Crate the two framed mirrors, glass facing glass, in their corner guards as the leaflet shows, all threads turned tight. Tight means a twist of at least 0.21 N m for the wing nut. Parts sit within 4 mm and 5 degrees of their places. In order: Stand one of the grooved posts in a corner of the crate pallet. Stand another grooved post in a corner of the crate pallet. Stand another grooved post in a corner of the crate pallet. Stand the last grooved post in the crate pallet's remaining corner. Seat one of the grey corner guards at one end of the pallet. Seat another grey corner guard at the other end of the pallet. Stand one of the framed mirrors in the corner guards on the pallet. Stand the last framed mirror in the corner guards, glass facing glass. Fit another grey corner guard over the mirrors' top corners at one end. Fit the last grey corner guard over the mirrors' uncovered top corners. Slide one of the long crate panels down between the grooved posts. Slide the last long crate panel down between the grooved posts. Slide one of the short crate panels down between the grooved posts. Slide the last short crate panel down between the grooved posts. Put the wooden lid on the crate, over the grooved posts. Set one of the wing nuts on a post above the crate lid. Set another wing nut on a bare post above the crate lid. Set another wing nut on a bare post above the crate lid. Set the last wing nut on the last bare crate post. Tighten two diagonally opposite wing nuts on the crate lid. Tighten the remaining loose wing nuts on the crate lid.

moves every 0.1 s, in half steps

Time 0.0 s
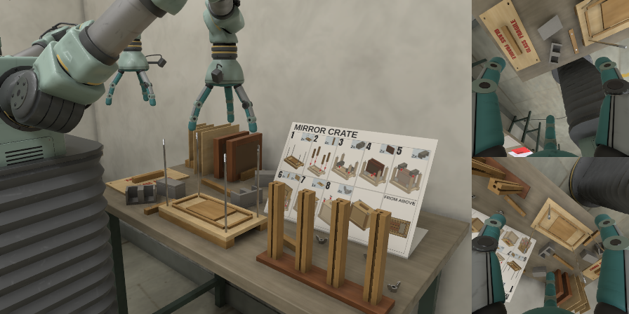C516 R495540472500600500422500562142t500418647i571541647m429541647e485464404 L422534546500600500578500438142t500582647i571459647m429459647e357489570

R496496499 L496498499
R496492499 L496494499
R496482499e502486507 L496482499e502486501
R496466499e503470508 L496466499e502470501
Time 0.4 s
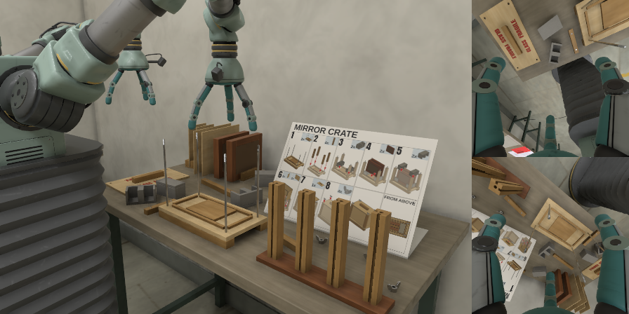C516 R495539472500600500422500562142t500418647i571541647m429541647e485463404 L422532546500600500578500438142t500582647i571459647m429459647e357488570

R496450500e502452507 L496450499e502454501
R496438500e499444508 L496438499e503444499
R496436500e499444508 L496438500e501444498
R498440499e500446506 L497442501e503446499
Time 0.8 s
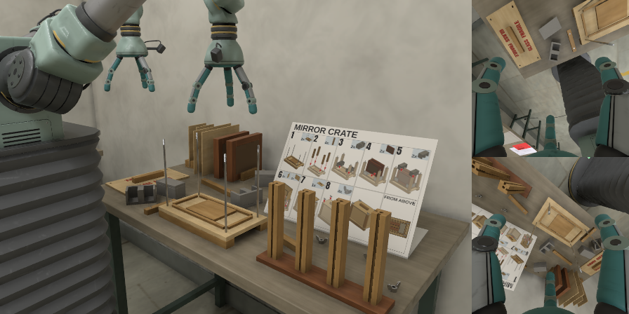C516 R494528472500600500422500562142t500418647i571541647m429541647e484454404 L422522546500600500578500438142t500582647i571459647m429459647e357478570

R498444499e502448507 L497444501e503448499
R498446499e502448507 L498446499e503450499
R496448499e503450508 L496448499e502452501
R496448499e503450508 L496450499e502452501
